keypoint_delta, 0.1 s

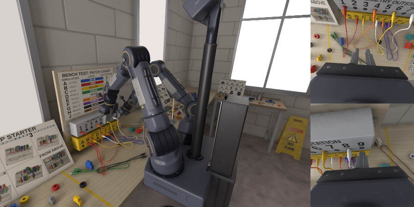R -276 504 1138, -56 76 33, 51 0 86, 0. L -286 416 865, -23 96 14, 51 0 86, 21. Base. Camera 679, 1 32 95, 100 -4 0

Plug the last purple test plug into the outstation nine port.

R498500502501500500501500500 L500500500 B500500500
